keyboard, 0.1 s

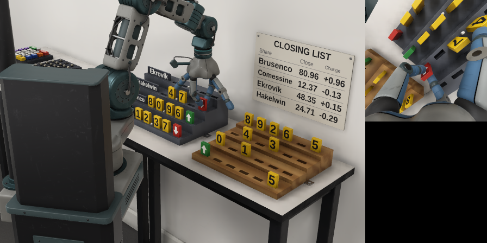R 73 690 1695, 2 100 3, 71 -4 70, 8, tips 0 -13 157, 124 0 138, 0 14 159, -124 0 138. Base. Camera 764, 0 41 91, 100 -1 0

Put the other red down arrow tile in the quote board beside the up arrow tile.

> x8 thumb 0 -3 1 middle 0 3 1
